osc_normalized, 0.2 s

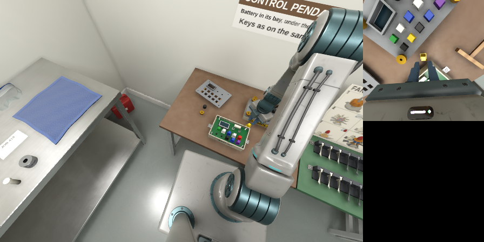R 479 -70 70, 0 0 -100, -75 -66 0, 20. Base. Camera -15 172 785, 45 16 -88, 33 -94 0

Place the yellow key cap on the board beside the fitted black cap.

[0.008, -0.011, -0.103, -0.002, 0.003, -0.020, 0.63, 0.000, 0.000, 0.000]
